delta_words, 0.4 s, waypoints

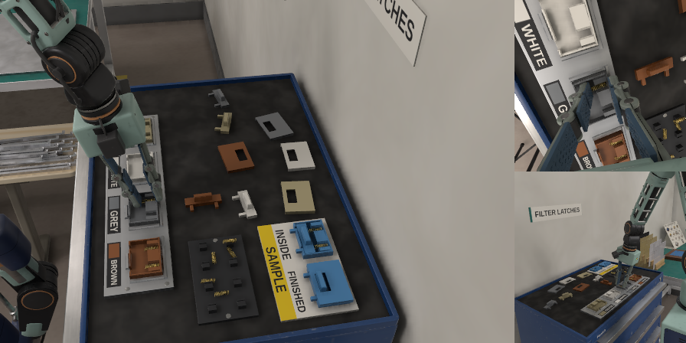R -179 679 695, 24 97 4, 96 -24 17, 27. Camera 716, 2 67 74, 100 -2 0

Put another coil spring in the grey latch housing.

R left 2 up 12 near 1 tipaway 0
